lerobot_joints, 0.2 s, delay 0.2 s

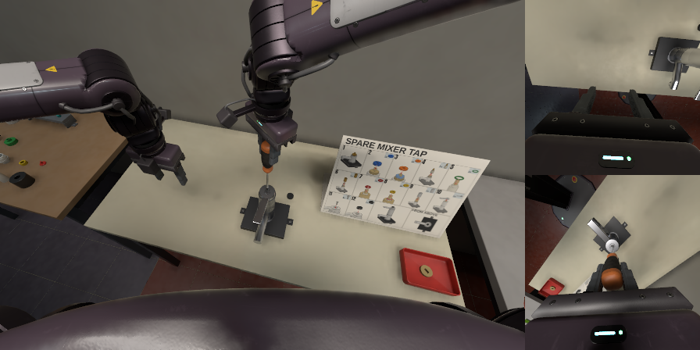R joints 143 6 -131 105 -44 43 -117, 445 -13 365, 0 0 -100, 82 58 0, 29. L joints 120 52 -123 114 -75 12 -46, 441 248 272, 0 0 -100, -25 -97 0, 60. Torso joints 856. Base. Head 0 55. Camera 128 2 736, 57 0 -82, 0 -100 0
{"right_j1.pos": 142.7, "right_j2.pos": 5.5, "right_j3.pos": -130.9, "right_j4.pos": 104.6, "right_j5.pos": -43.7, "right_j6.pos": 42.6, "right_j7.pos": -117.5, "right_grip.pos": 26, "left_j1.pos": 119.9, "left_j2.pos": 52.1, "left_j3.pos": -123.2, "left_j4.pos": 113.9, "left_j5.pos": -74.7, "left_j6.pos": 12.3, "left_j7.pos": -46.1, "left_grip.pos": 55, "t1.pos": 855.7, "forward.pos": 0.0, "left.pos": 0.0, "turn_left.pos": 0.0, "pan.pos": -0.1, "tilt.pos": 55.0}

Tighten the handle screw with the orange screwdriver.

{"right_j1.pos": 141.9, "right_j2.pos": 5.4, "right_j3.pos": -131.0, "right_j4.pos": 104.9, "right_j5.pos": -43.6, "right_j6.pos": 41.7, "right_j7.pos": -117.8, "right_grip.pos": 0, "left_j1.pos": 119.9, "left_j2.pos": 52.1, "left_j3.pos": -123.2, "left_j4.pos": 113.9, "left_j5.pos": -74.7, "left_j6.pos": 12.4, "left_j7.pos": -46.2, "left_grip.pos": 55, "t1.pos": 855.0, "forward.pos": 0.0, "left.pos": 0.1, "turn_left.pos": 0.0, "pan.pos": -0.1, "tilt.pos": 55.0}
